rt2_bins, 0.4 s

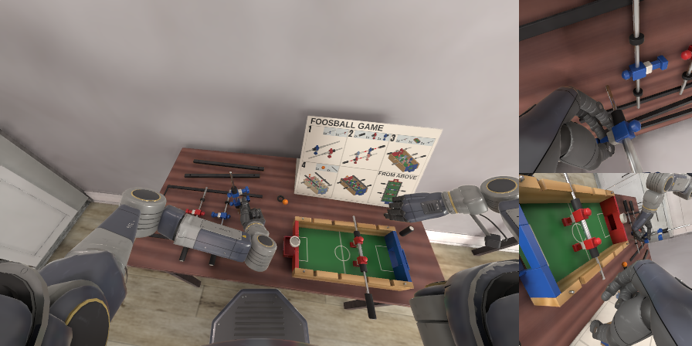R 381 -437 121, 42 9 -90, -24 97 -1, 18, tips 15 24 124, 15 70 126, 6 43 74, -10 40 66, -22 39 59. L 443 55 84, 97 26 2, -4 8 100, 6, tips 9 -34 124, 25 -55 125, 5 -54 123, -10 -42 57, -21 -38 54. Base. Head 0 53. Camera 107 -2 701, 60 0 -80, 0 -100 0

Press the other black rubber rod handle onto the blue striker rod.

0 111 74 105 132 127 125 209 128 128 128 128 128 128 128 128 128 128 128 128 128 128 128 128 128 128 128 128 128 255 128 128 128 128 128 128 128 128 128 128 128 128 128 128 128 128 128 128 128 128
